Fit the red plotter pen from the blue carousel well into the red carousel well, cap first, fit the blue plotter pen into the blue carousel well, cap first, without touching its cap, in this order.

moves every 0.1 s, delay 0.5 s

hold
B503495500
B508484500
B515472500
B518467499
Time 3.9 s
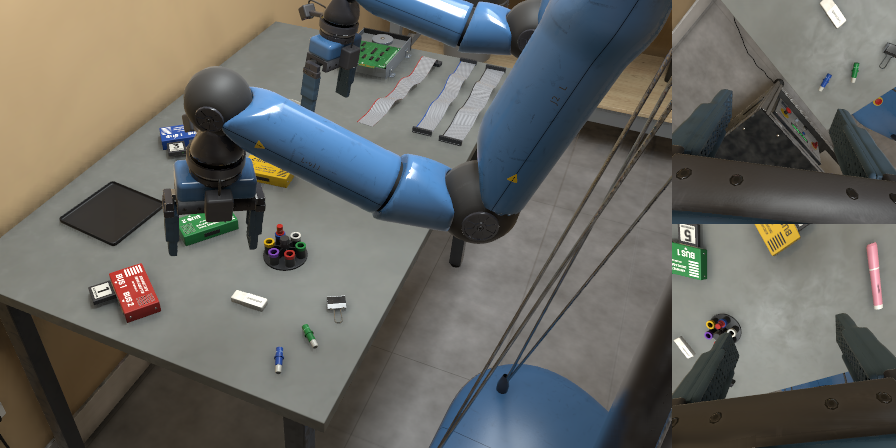C541 R494665533484599498562511578094e579618510 L458655419485599509596512527094e541625406

B515471499
B508484500
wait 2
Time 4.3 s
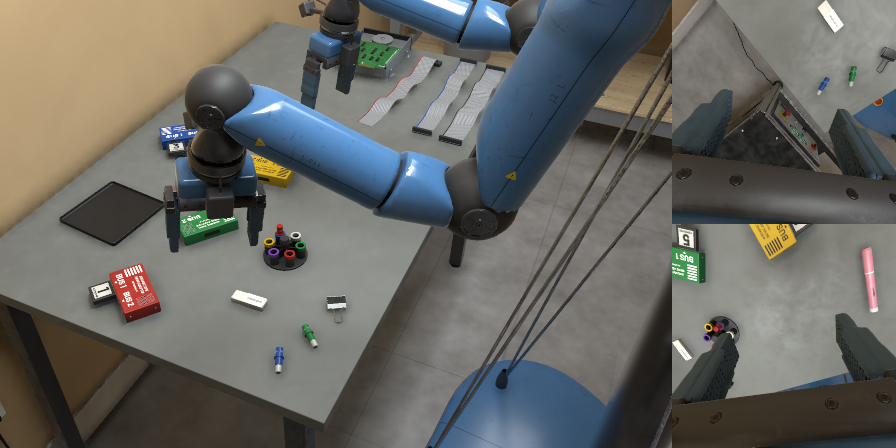C541 R494664536484599499562511578094e579618514 L458655423485598509596512527094e541625409

hold
hold
hold
hold
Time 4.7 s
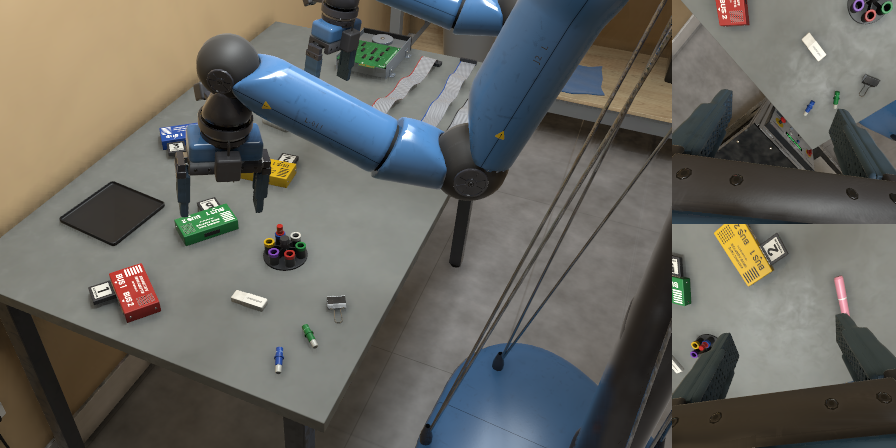C541 R494666553484599497562512578094e579618527 L458654439485599507596512526094e541625423

hold
hold
L500500495
R500498497 L500500497501500500486 B500500500
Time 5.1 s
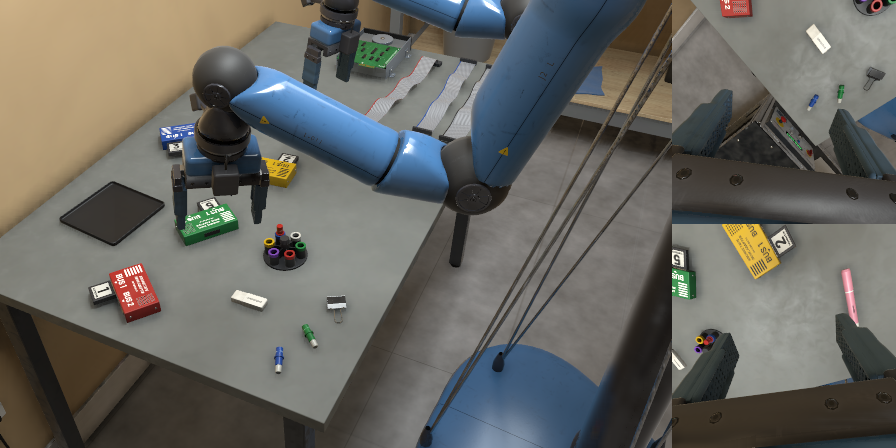C541 R494664547484599499561511578094e579618526 L458655433485598509596512527094e541625422

R502499505500501500500 L503502505503500501500
R504501515500503500500 L507506514506499502461
R506501519500504500500 L511510522511499503500
R507500517500504500500 L513513527515499504460
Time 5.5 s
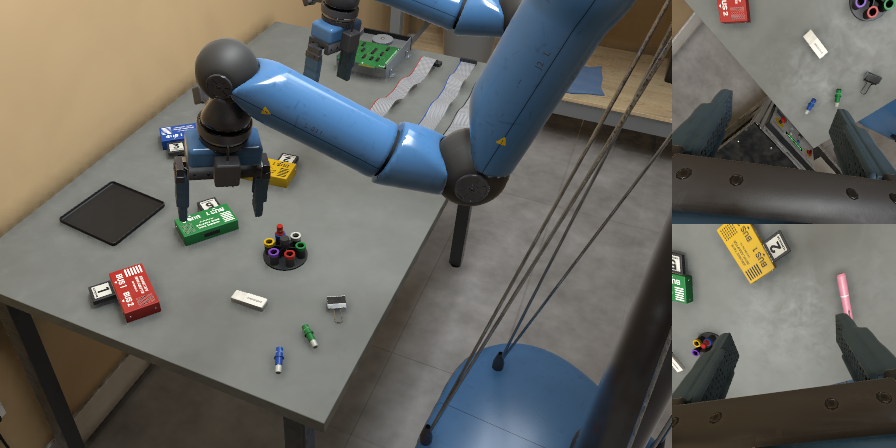C541 R494665550484599498562511578094e579618527 L458654436485599508596512527094e541625422

R507499515500504500500 L516515528517499504460
R506499515500504500500 L517515528518499504460
R506499516500504500500 L516515529519499503473
R507500516500504500500 L516514531519499503500
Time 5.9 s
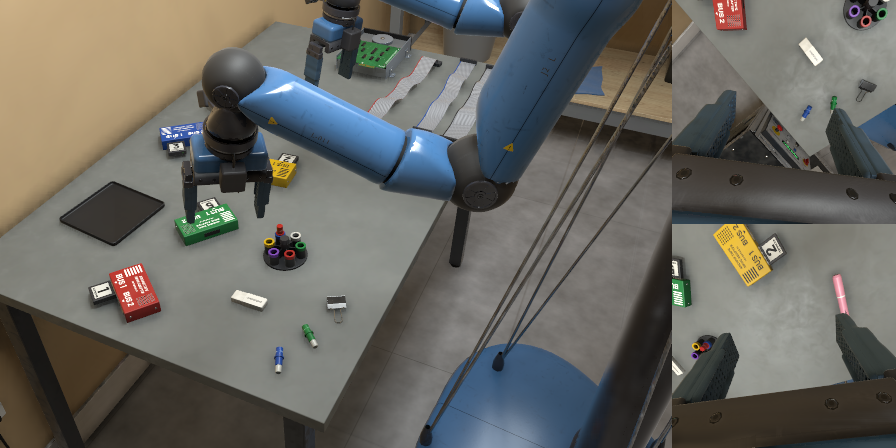C541 R495665553484599499564511576094e579618528 L460657439483597515595512528080e544625422

R507500517500504500500 L516514531519499504500
R507500517500504500500 L517515531519499503500
R508499517500504500500 L517514529518499503500
R508499515501504500500 L516513527518500503500
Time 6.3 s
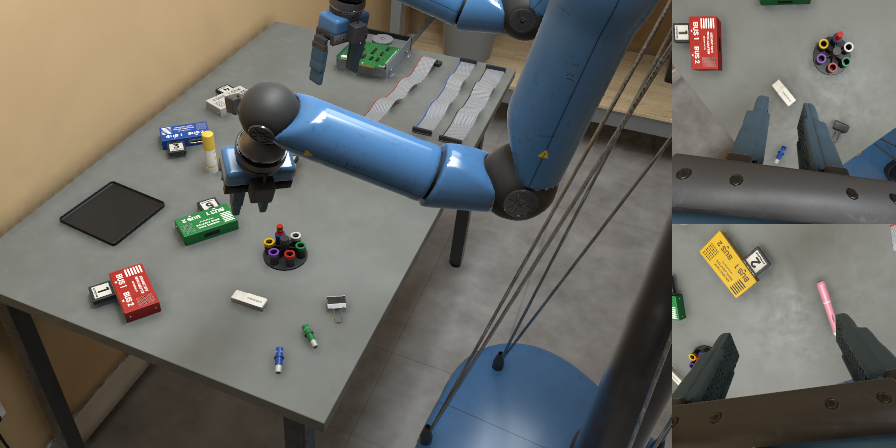C541 R498664561484599500569511571094e580618531 L468664454477588542594509533017e559628420

R508499515501504500500 L513510522515500502500
R507500514500503500500 L509507516511500502500
R505500510500502500500 L505505510506500501500
R502500505 L502502504
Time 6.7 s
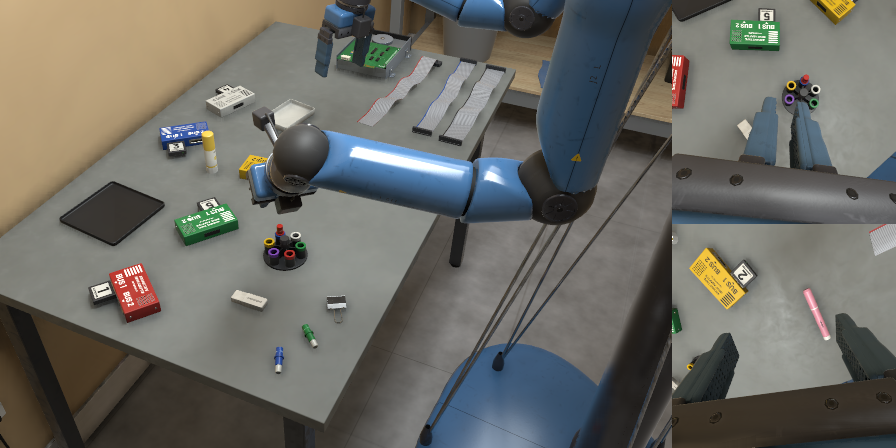C541 R501665569484599500573512567094e581618533 L475670467472572564593504536017e570629419

R500500501 L500500500501500500500
hold
hold
hold
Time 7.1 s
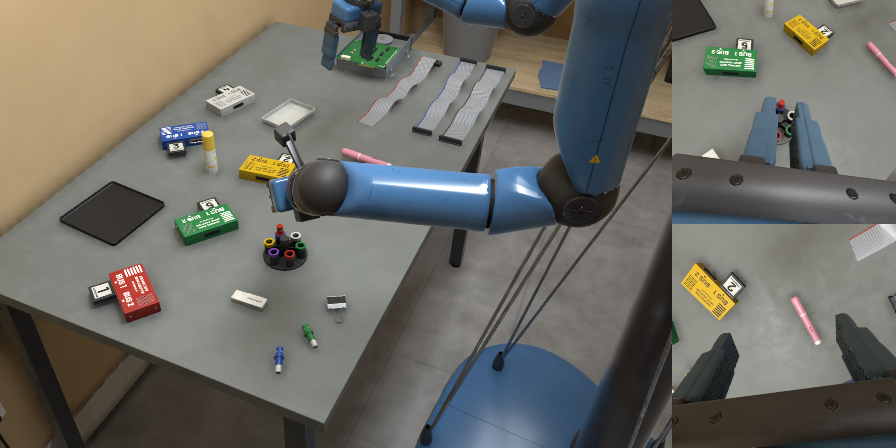C541 R504664574484599502576511564094e582618535 L479674474471559575593500537017e574628418

R500502500 L501502501
R500509500e500509500 L501508501e501509500
R500517500e500518500 L500516500e501518500
R500523500e500522500 L499523499e500522500
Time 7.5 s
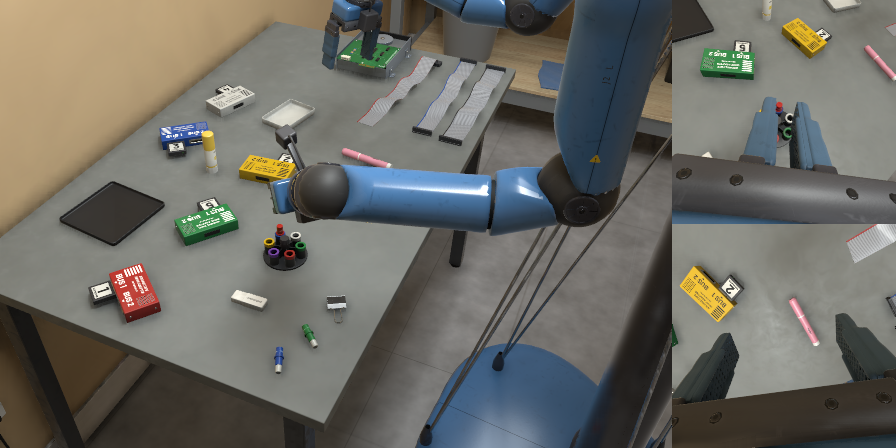C541 R504665575484599502576511563094e583618535 L479674475470558576593499537017e574628418

R500525500e500521500 L499525500e499521500
R500524500e500520500 L500524500e500520500
R500520500e500520500 L501520500e501520500
R501518500e500520500 L501519500e501520500
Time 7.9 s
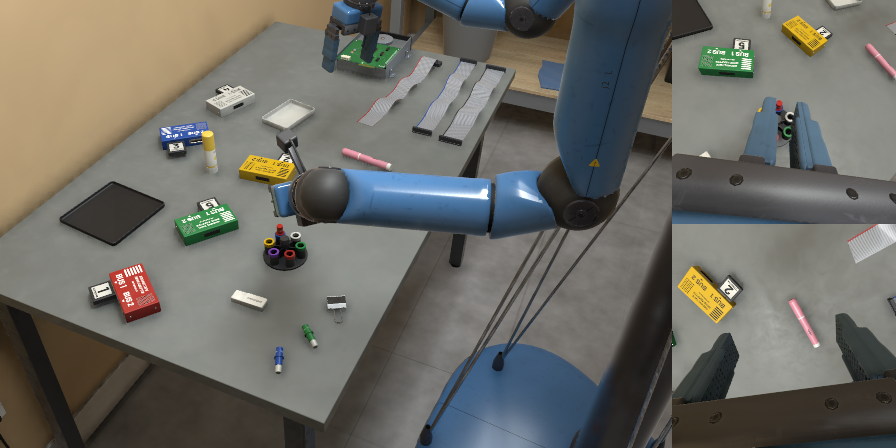C541 R504668575484599502576511563094e583619535 L479677475471558576593500537017e575630418

R501518500e500520500 L500519500e500520500
R500520500e500520500 L500520500e500520500
R500519500e499520500 L500519500e501520500
R500514500e499520501 L500514500e502520500
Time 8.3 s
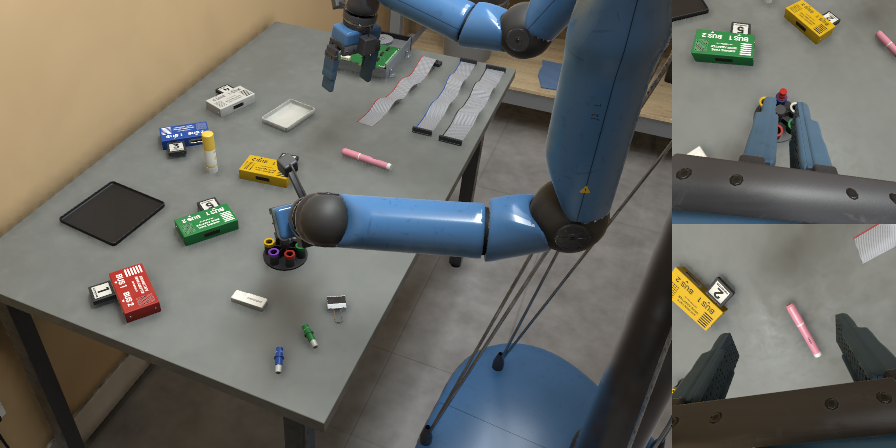C541 R504678575484599502576511563094e583629535 L479688475470558576593499537017e574639418

Re499512501 Le501512500
hold
hold
hold
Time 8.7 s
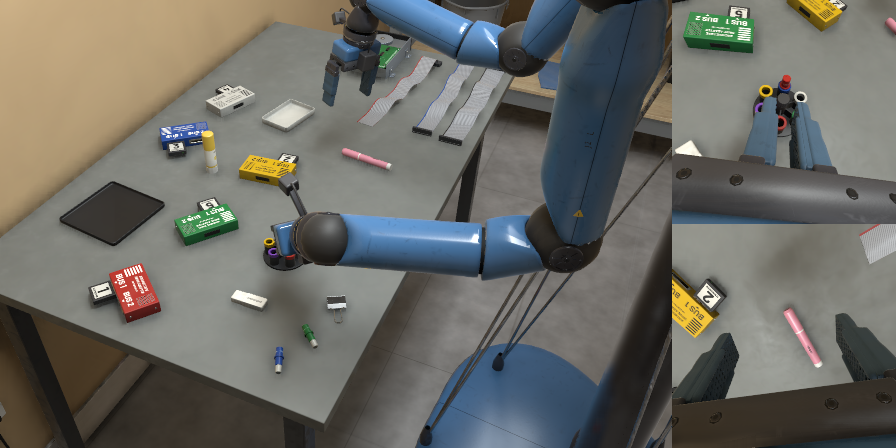C541 R504687575484599502576511563094e583638535 L479697475470558576593499537017e574648418

hold
L497502509
L494504519
L492504526
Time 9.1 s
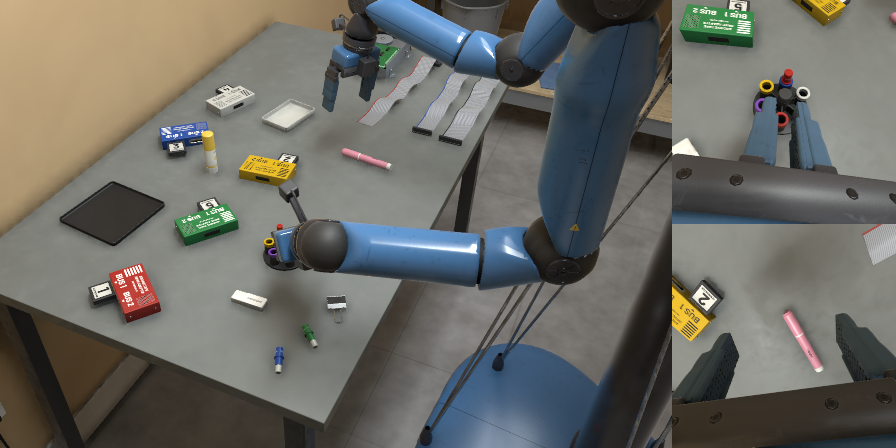C541 R504689575484599502576511563094e582643535 L479699475471558576593500537017e575654418

L491505529499500500500
L490506530499500501500
L491508527
L494510518
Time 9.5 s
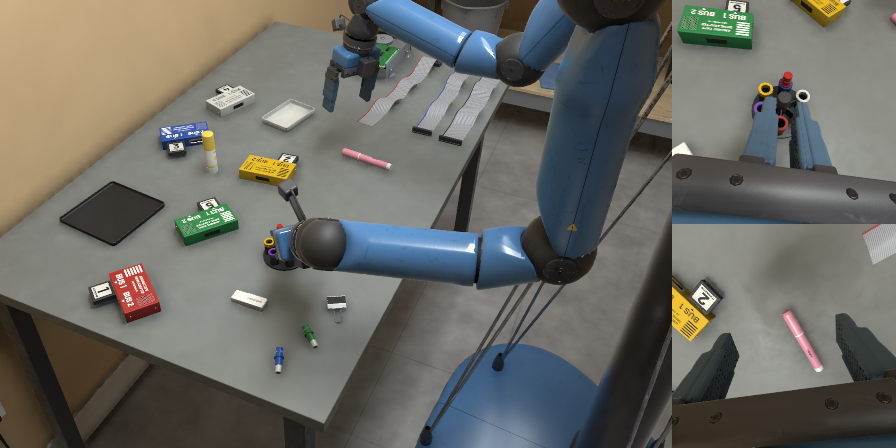C541 R504689575484599502576511563094e583643535 L478699478470558576593499537017e574653418

L497512509
L498513505
L499511503
L500506501
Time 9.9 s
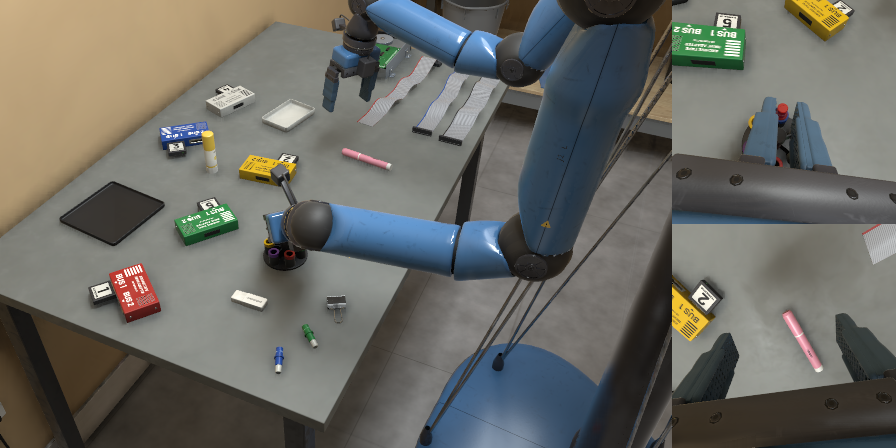C541 R504689575484599502576511563094e583643535 L474702491470559575593500537017e566654420

L500502500
hold
L500500500500500500483
hold
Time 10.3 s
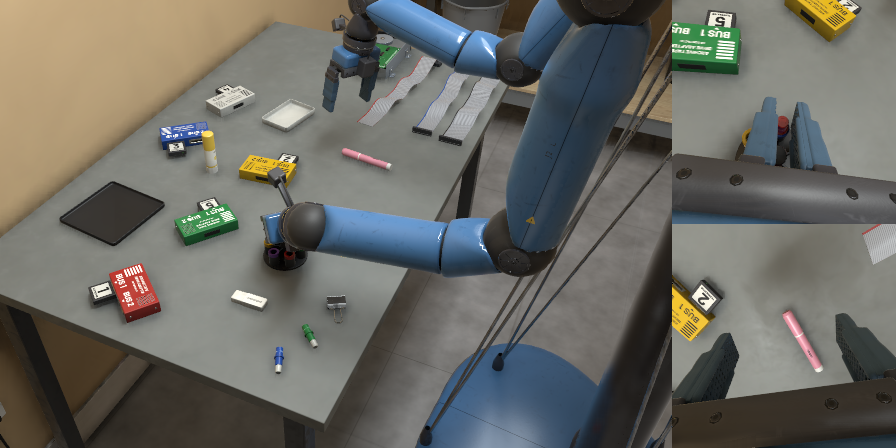C541 R504689575484599502576511563094e583643535 L472707495470559575593500537017e562653422

hold
hold
hold
hold
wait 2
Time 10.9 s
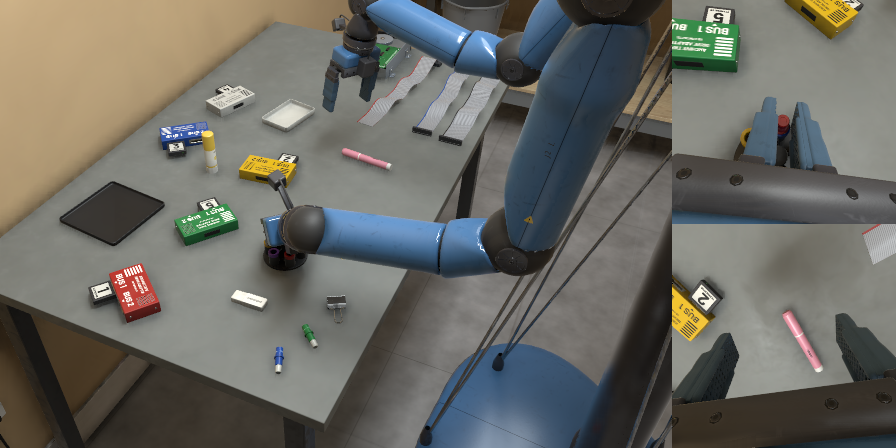C541 R504689575484599502576511563094e583643535 L472709495470559575593500537017e561653422

L500493500
L500487500
L500484500
L501484500
L501481498
L503479494
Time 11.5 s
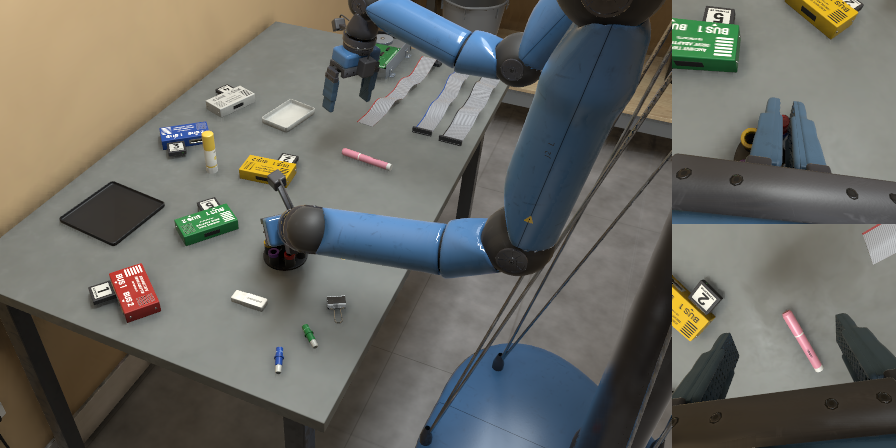C541 R504689575484599502576511563094e583643535 L472708495470559575593500537010e561653422

L506485484
L509494475
L511501472
L510505475
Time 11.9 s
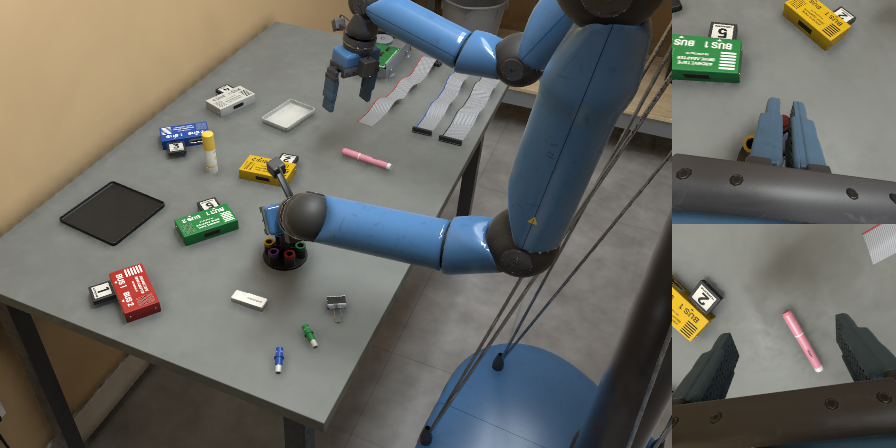C541 R504689575484599502576511563094e583643535 L472701495470559575593500537010e563653422

L506510485
L502513494
L500509499
hold
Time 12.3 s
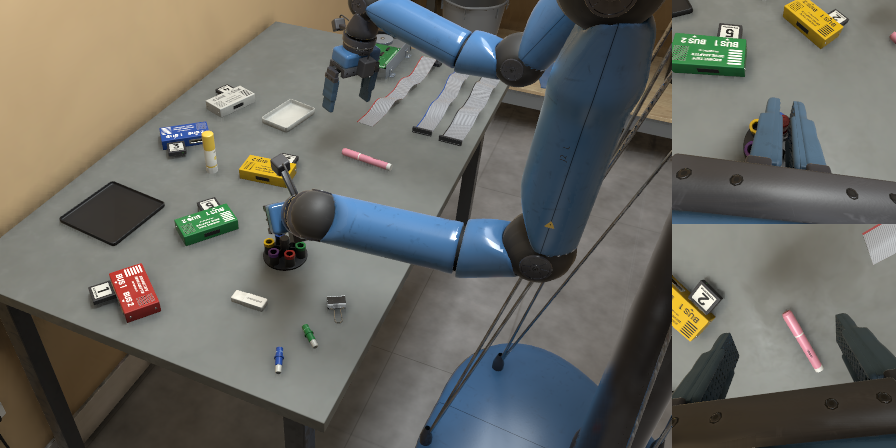C541 R504689575484599502576511563094e583643535 L475696487470559575593500537010e568654420

L500500500
hold
L500501500
L500504500
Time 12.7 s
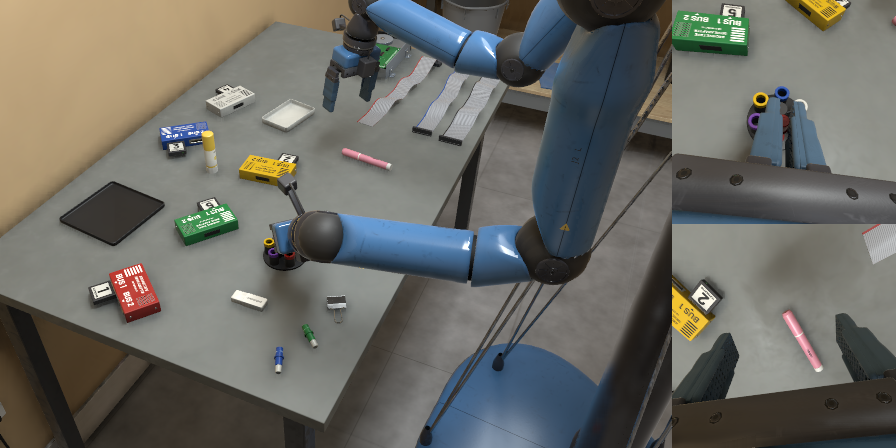C541 R504689575484599502576511563094e583643535 L477701481470559575593500537010e572654419

L500508500
L500511500
L500511500
L500511500
L500510499
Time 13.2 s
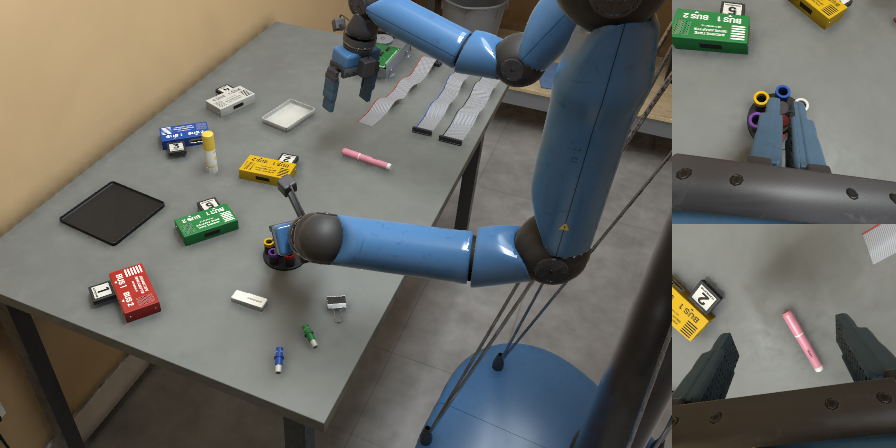C541 R504689575484599502576511563094e583643535 L477701481470559575593500537010e572654419

L500509499
L500506500
L500503500
hold
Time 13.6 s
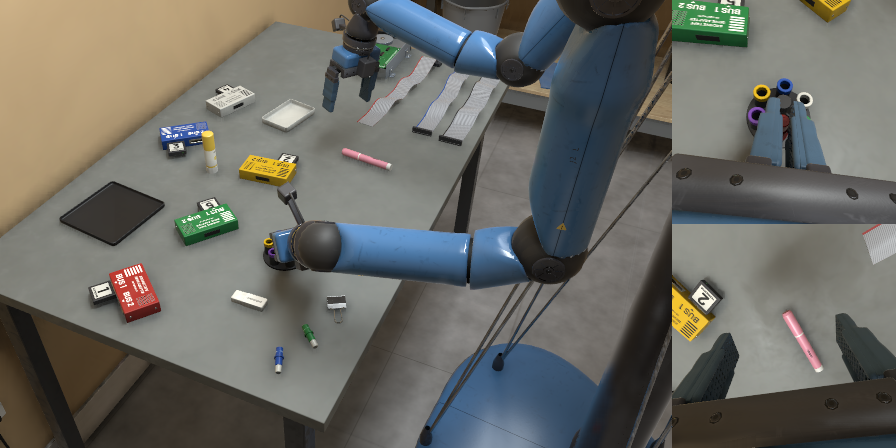C541 R504689575484599502576511563094e583643535 L477706481470559575593500537010e571654419

hold
L501502500
L501501500499500500510
L501501500499500500506
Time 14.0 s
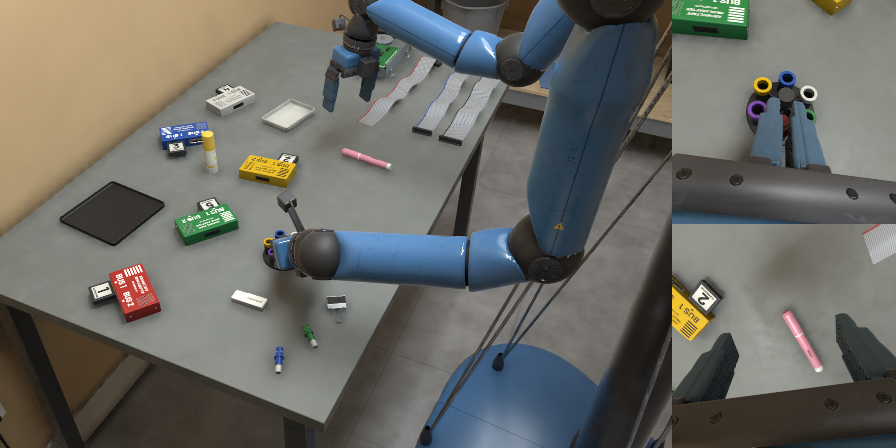C541 R504689575484599502576511563094e583643535 L477709481470559575593500537010e570654419

hold
hold
hold
L500499500
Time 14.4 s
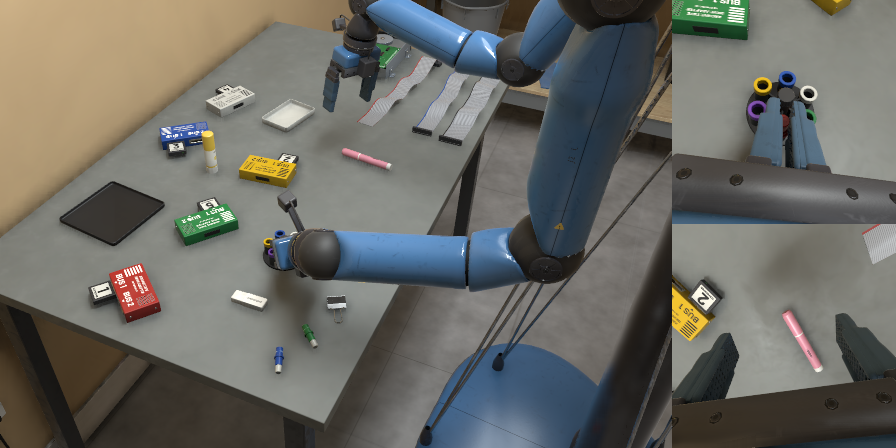C541 R504689575484599502576511563094e583643535 L477709481470559575593501537010e570654419

hold
hold
hold
hold
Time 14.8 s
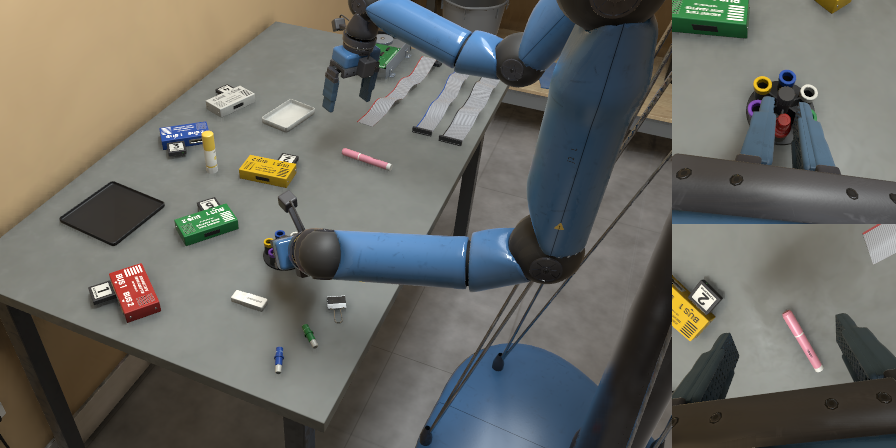C541 R504689575484599502576511563094e583643535 L477709481470559575593501537017e570654419

hold
L500488500
L500477498497502502503
L500480494489508508500
L500487491482515514500
L499494488477519517500
L498498486475520518500
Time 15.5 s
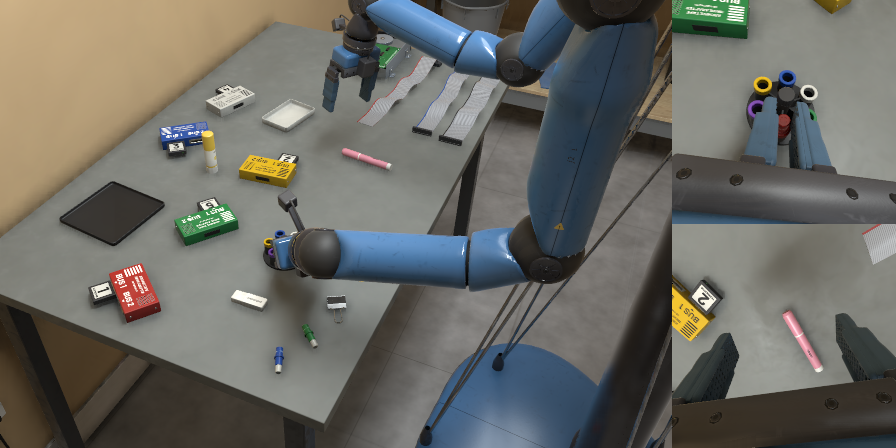C541 R504689575484599502576511563094e583643535 L477708481470559575593501537016e570654419

L498500486475522517500
L499500486475523515503
L499501485475524513500
L499501485475525512500
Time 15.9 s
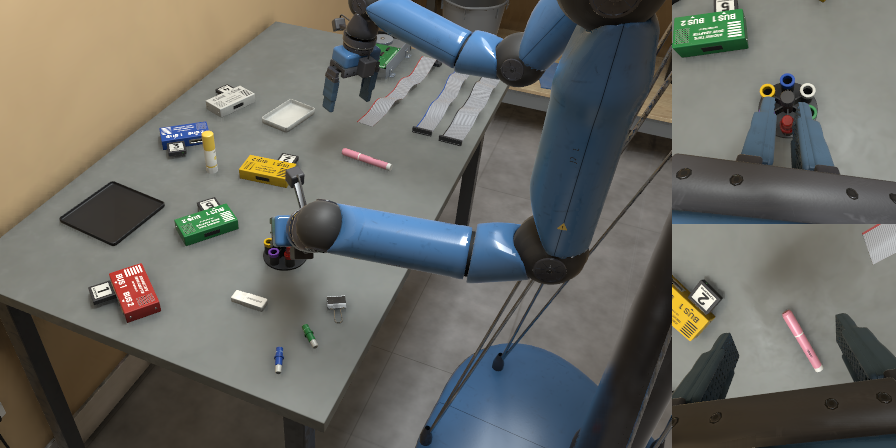C541 R504689575484599502576511563094e583643535 L477701478472569567596521519019e571654419

L499501486475526510500
L500501485475527507504
L500502485476527505500
L499502485476528504500
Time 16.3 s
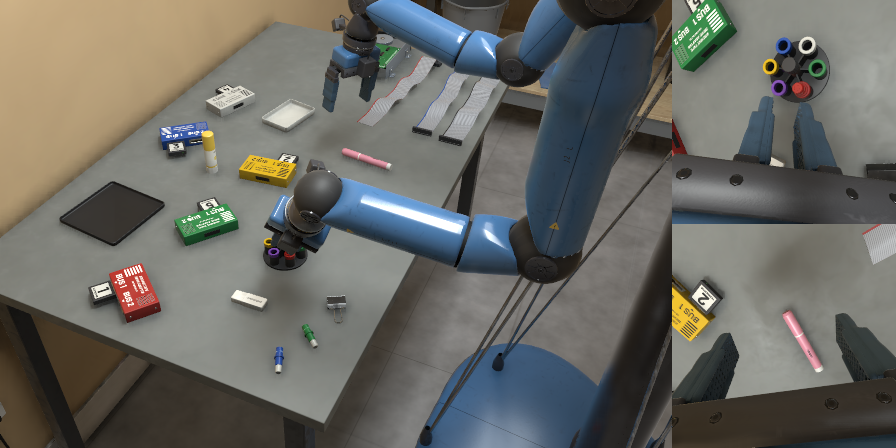C541 R504689575484599502576511563094e583643535 L477701472472584546586543474022e569654419

L500502485476529501500
L499502485476529499500
L499502485476529497500
L500502485477529495500
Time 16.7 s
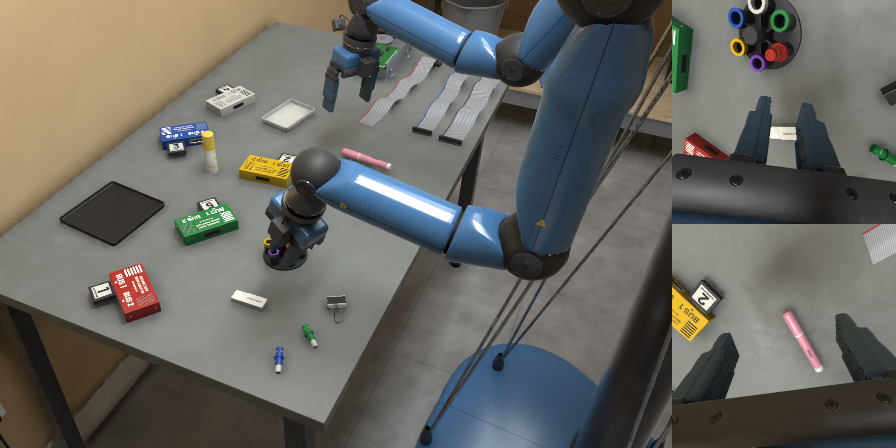C541 R504689575484599502576511563094e583643535 L476701465474594523560534428026e566654420

L500503485478529493500
L500503485478529491500
L500503485478528489500
L500503486479528487500
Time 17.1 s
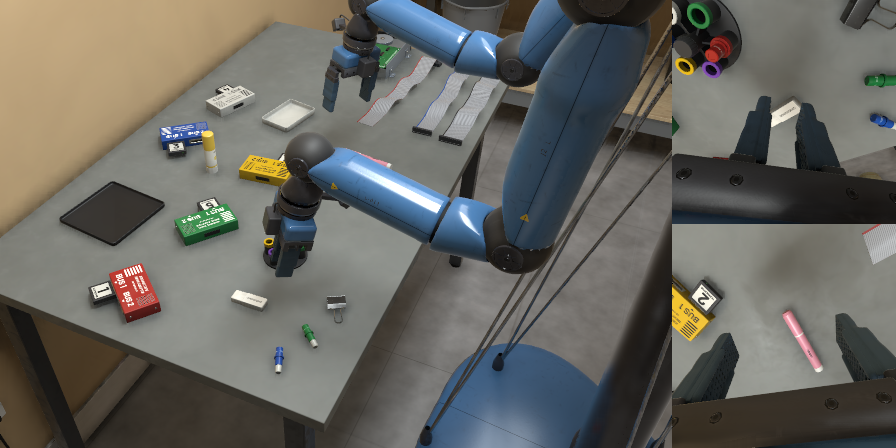C541 R504689575484599502576511563094e583643535 L476702458478597498521503402026e561653423

L500503486479527485500
L500503485480526483500
L500504485481526481500
L500504485481525479500
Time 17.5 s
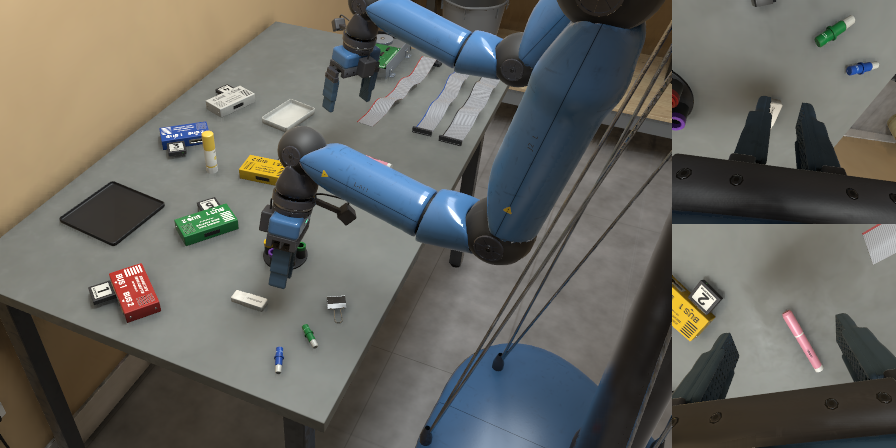C541 R504689575484599502576511563094e583643535 L476704452483595474475470408026e556652426

L500504486482523478500
L501504487483522476500
L501504487483521475500
L500504487484519476500
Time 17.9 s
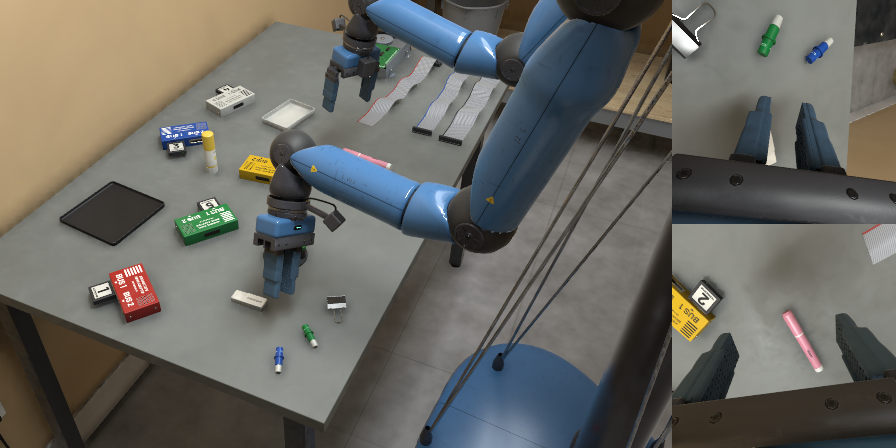C541 R504689575484599502576511563094e583643535 L476705445490586451433457439026e550651431

L499503490488515481500
L499502494492510487500
L500501497496505493500
hold
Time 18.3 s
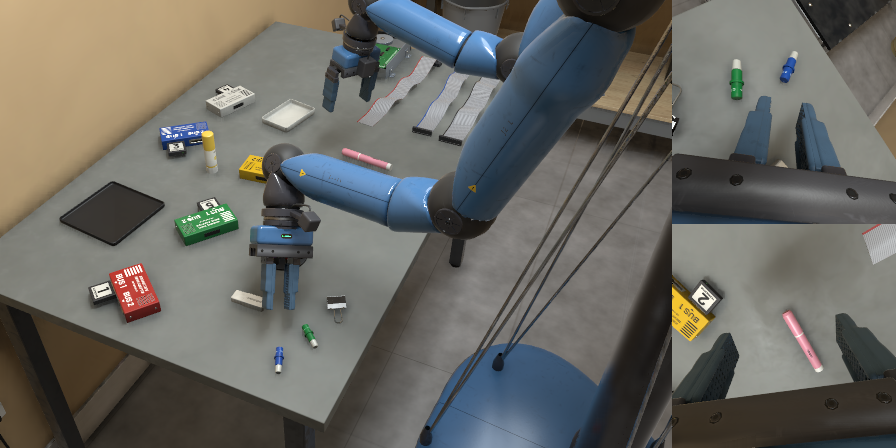C541 R504689575484599502576511563094e583643535 L476707439497572431406475478026e544649435

L501499499
L501500499500500500500
L500501498
L501505491
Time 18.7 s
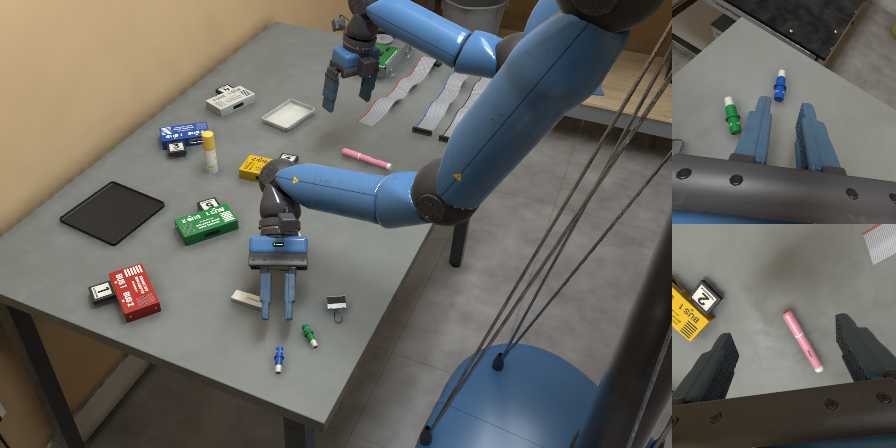C541 R504689575484599502576511563094e583643535 L476709435500560420400499499026e538646440

L503510482500499500500
L503512479500498500500
L502513481
L501513488
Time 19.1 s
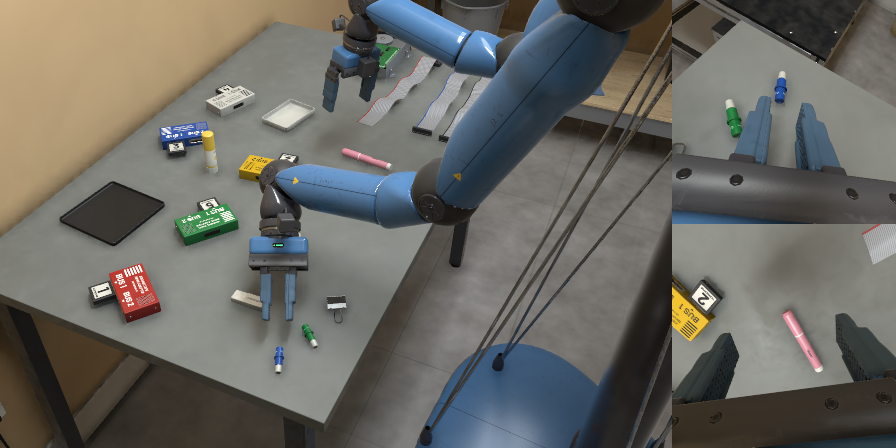C541 R504689575484599502576511563094e583643535 L476709435500560420400500500026e538646440

L501510494
L500505498
hold
L500500500
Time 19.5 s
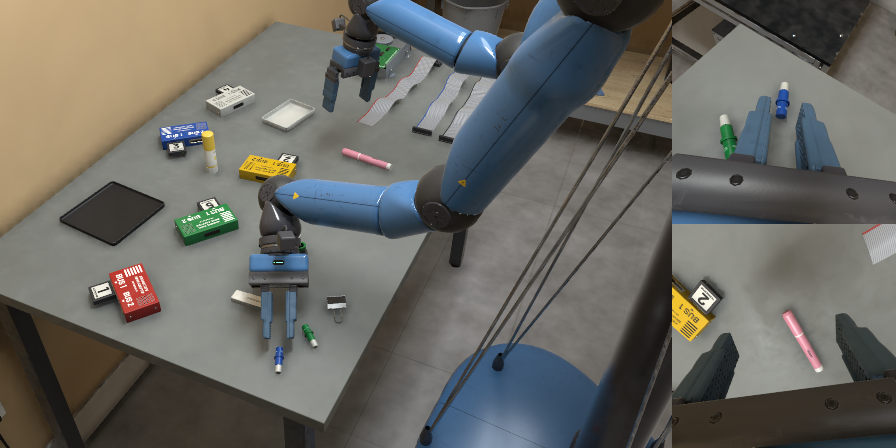C541 R504689575484599502576511563094e583643535 L477713427502560420400500498026e539647437

L500500500500500500473
hold
hold
hold
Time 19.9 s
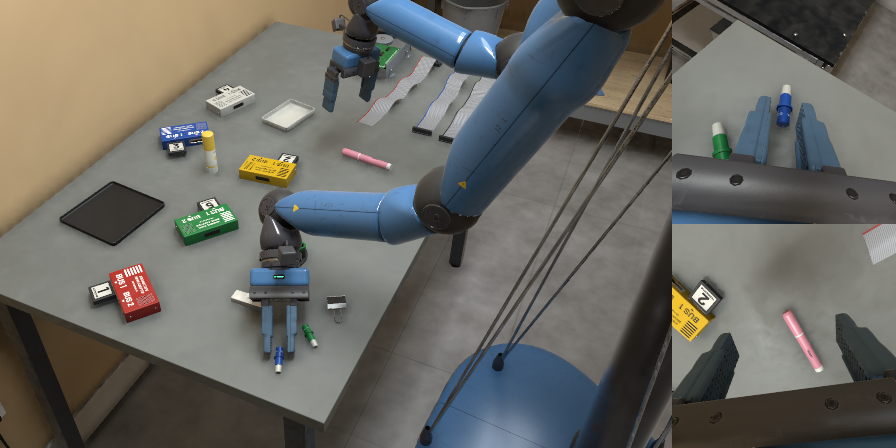C541 R504689575484599502576511563094e583643535 L477717425502560420400500498026e539647436

hold
hold
hold
hold
L501489500
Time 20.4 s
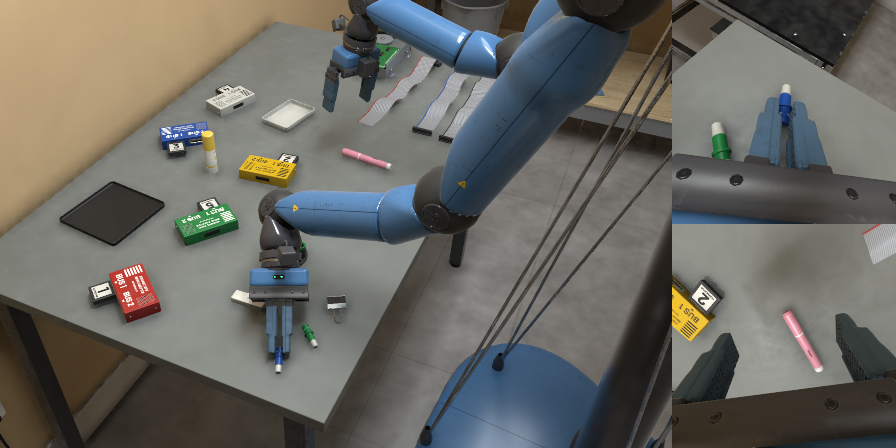C541 R504689575484599502576511563094e583643535 L477717425502560420400500498011e539647436

L500478502502500501500
L500474512508499503500
L500475522513498505500
L498479530518498506500
L498485535522498506500
L498488537523497507500
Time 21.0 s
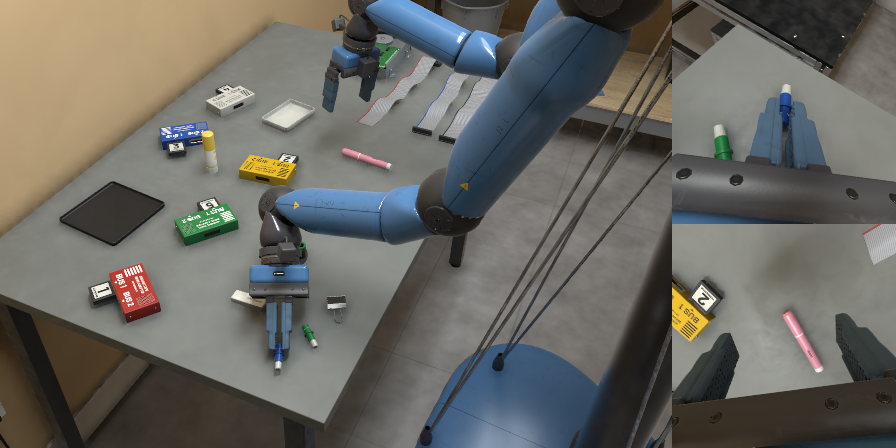C541 R504690575484599502576511563094e583643535 L477714425501560420400500498011e540648436

L497489538523496507500
L497490538524496506500
L498491538524496505500
L498492538524496504500
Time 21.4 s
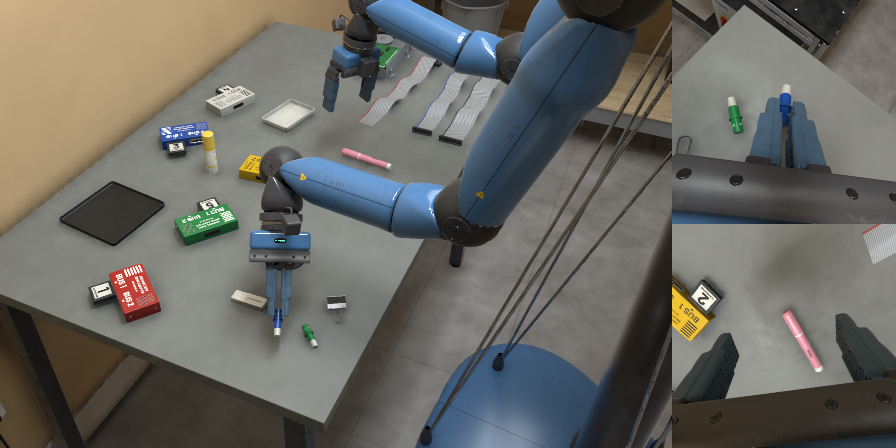C541 R504689575484599502576511563094e583643535 L476704436497577436400493495011e546650433

L498494539524496504500
L498495539524496503500
L498496539525496503500
L498497538525496502500
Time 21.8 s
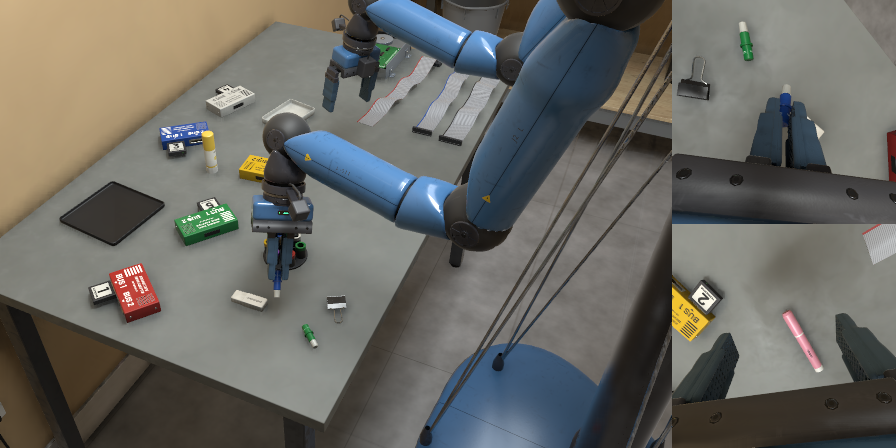C541 R504689575484599502576511563094e583643535 L475699455491595471402486484011e549651431

L498498538524496501500
L498500537524496501500
L498502533522496501500
L499505524516497500500
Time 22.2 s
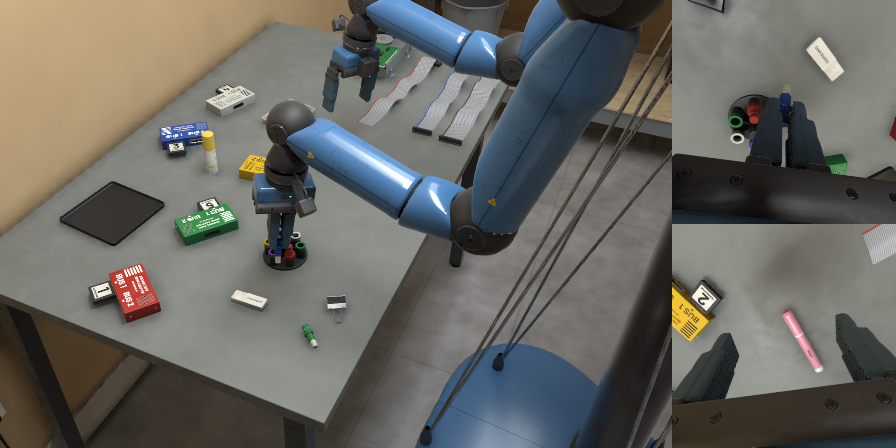C541 R504689575484599502576511563094e583643535 L474696470487599501404487475011e550651430

L500508514510498500500
L500507506505499500500
L500503502
hold
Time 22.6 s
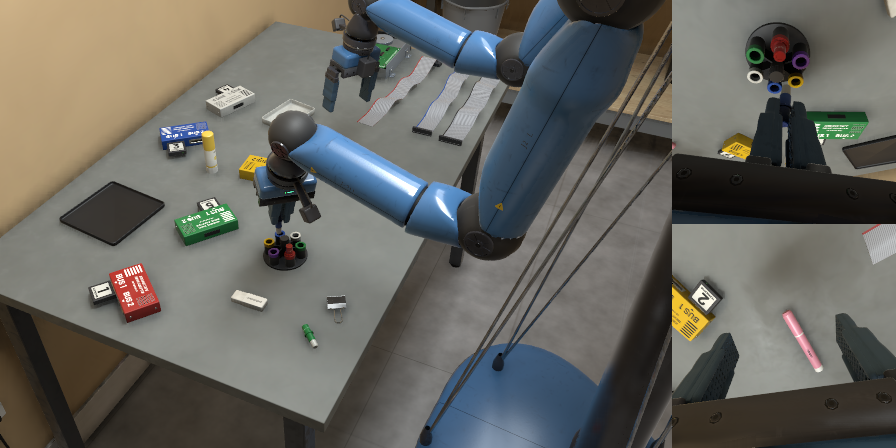C541 R504689575484599502576511563094e583643535 L474696486484592535406496466011e552652428

hold
L499508500
L499516501
L500516501
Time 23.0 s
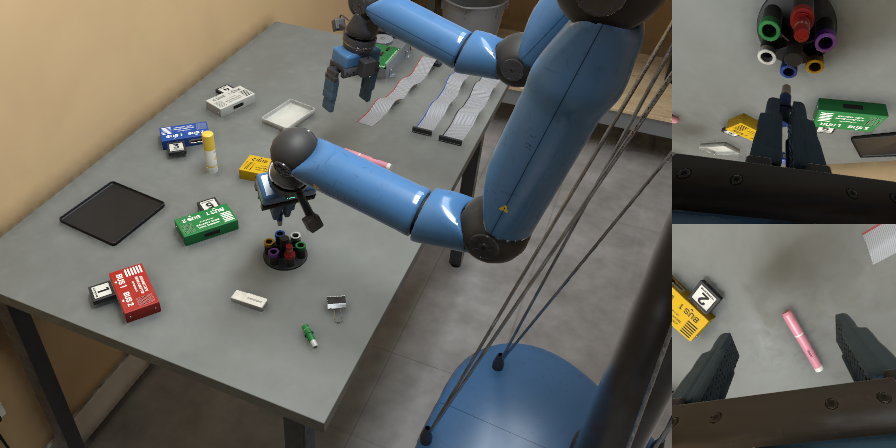C541 R504689575484599502576511563094e583643535 L473698492483587546407501464011e554652427

L500511500
L500510500
L500511500
L500511500
L500510499
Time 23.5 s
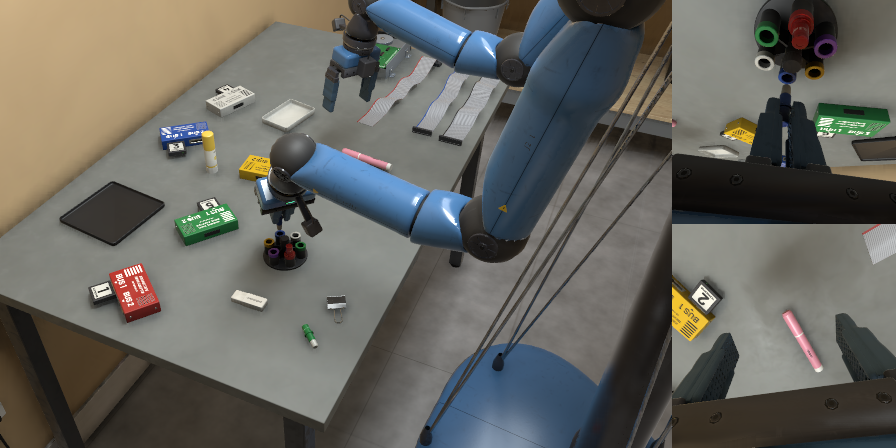C541 R504689575484599502576511563094e583643535 L473702492483587546407501464011e554652427

L500508499
L501506500
L501503500
L501503500500500500500
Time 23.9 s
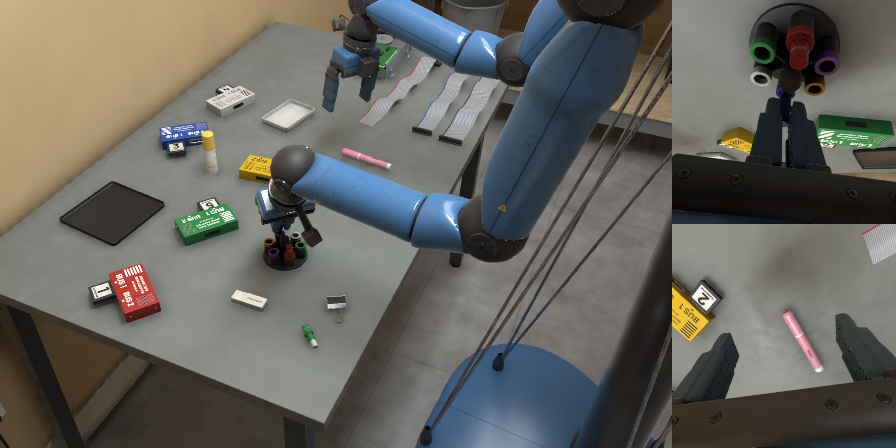C541 R504689575484599502576511563094e583643535 L473707492483587546407501464011e553652427

hold
hold
L501502500
L501501500500500500510
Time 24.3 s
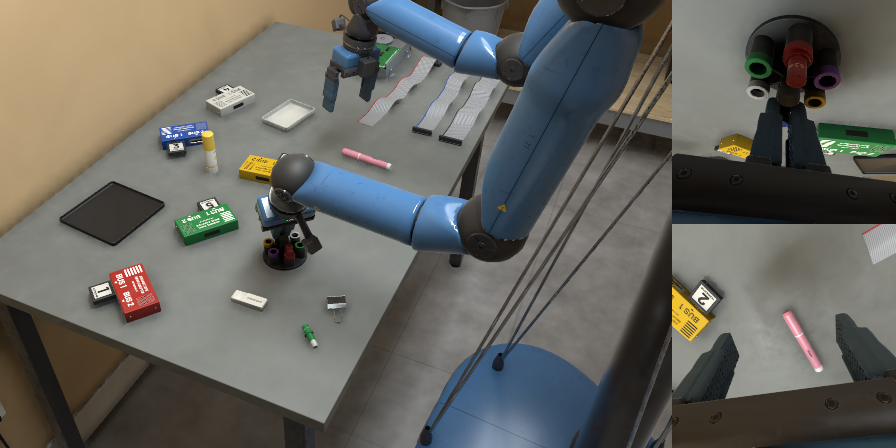C541 R504689575484599502576511563094e583643535 L473710492482587547407501464011e553652427

L501500500500500500506
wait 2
L500498500
L500490500
L500480499500500500505
